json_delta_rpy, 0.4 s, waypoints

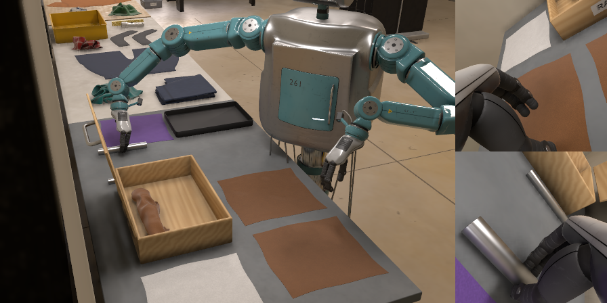R 366 -616 866, 13 -11 -98, 66 75 0, 18, tips 15 26 124, 17 60 125, 4 60 126. L 403 201 992, 0 0 -100, -97 26 0, 47, tips 15 -15 125, 21 -78 125, 4 -78 125. Base. Camera 1566 518 1736, -76 -43 -48, -50 87 0

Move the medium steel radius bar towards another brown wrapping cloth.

{"right": {"position": {"x": 0.0, "y": 0.0, "z": 2.8}, "rotation": {"roll": 0.0, "pitch": 0.0, "yaw": -0.1}, "grip": 0.04, "thumb": {"thumb_x": 4.5, "thumb_y": 36.1, "thumb_z": -14.7}, "index": {"index_x": 2.0, "index_y": -23.8, "index_z": -10.7}, "middle": {"middle_x": 0.5, "middle_y": -13.8, "middle_z": -6.9}}, "left": {"position": {"x": 0.1, "y": -0.2, "z": 0.0}, "thumb": {"thumb_x": 0.1, "thumb_y": 0.2, "thumb_z": 0.0}, "index": {"index_x": 0.0, "index_y": -0.2, "index_z": 0.0}, "middle": {"middle_x": 0.2, "middle_y": 0.6, "middle_z": 0.1}}}
